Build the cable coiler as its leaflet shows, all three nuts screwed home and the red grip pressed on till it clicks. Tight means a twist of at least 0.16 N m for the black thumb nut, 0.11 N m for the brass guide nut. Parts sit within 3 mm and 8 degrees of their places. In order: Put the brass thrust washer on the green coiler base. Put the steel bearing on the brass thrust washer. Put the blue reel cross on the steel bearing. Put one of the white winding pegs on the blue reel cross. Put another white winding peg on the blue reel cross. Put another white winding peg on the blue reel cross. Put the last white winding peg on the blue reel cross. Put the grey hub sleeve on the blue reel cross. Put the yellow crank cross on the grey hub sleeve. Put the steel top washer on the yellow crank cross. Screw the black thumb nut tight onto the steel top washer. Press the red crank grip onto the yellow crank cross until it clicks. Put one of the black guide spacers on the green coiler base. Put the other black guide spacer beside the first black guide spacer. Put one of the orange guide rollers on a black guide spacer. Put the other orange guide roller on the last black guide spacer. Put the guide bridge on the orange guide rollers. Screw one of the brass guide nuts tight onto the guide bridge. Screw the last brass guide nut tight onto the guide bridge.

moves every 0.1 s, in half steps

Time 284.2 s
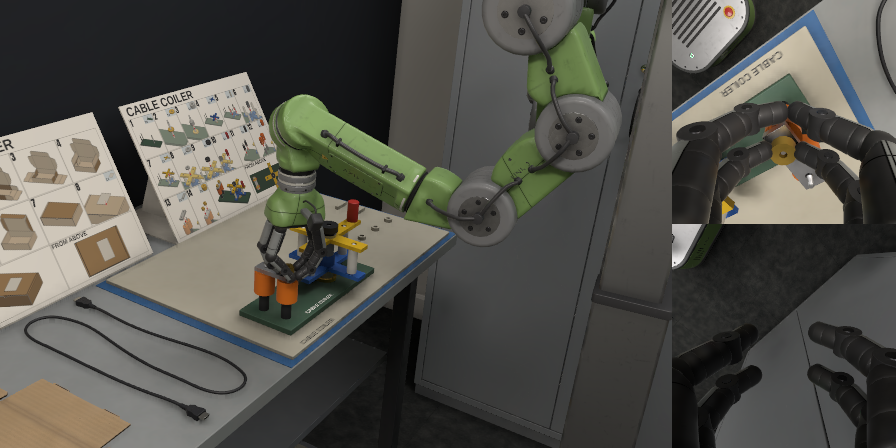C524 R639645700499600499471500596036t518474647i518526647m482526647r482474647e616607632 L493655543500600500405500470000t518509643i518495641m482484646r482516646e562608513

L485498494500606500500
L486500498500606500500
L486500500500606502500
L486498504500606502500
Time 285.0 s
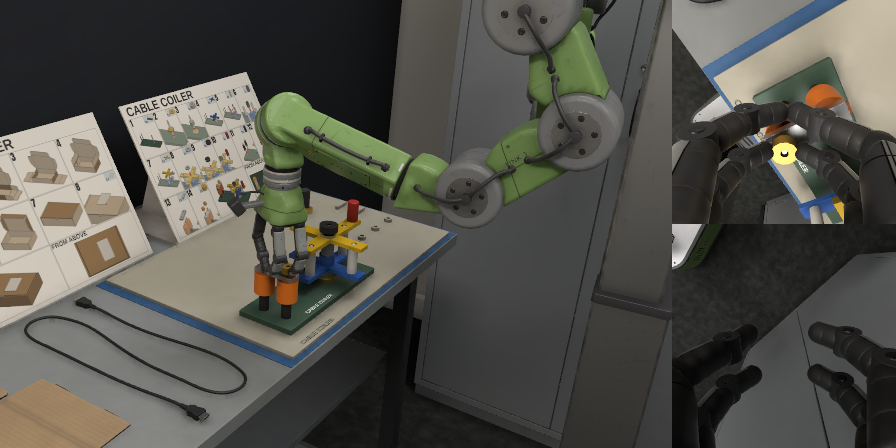C524 R639645700499600499471500596036t518474647i518526647m482526647r482474647e616607632 L487655545500600500453500588000t518509643i518495641m482485645r482516646e557602515

hold
hold
hold
Lt500501500i500500501m500511496r500487495
L504498498500494500500t500505502i500493503m500504499r500494498
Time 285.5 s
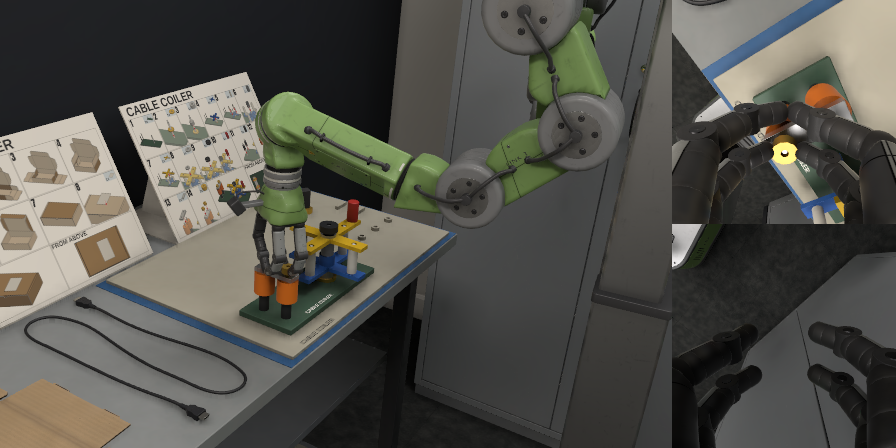C524 R639645700499600499471500596036t518474647i518526647m482526647r482474647e616607632 L487655545500600500453500589000t518509643i518495642m482485645r482517646e557602515

L503496496500482500500t500510503i500486504m500496500r500502500
L505494493502466500500t500511503i500485504m500494501r500505501
L509496489502438500500m500493501
L510498487500412500500m500496501r500503500
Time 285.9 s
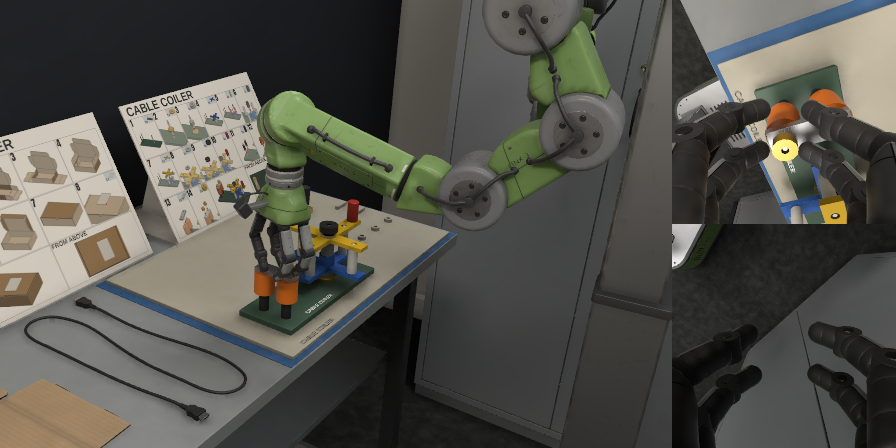C524 R639645700499600499471500596036t518474647i518526647m482526647r482474647e616607632 L488654544499600500431499572024t518521646i518481646m482480646r482521647e558603514

L513500488500402498500
L513500492500402498500
L513502494500402500500
L516506498500408500500
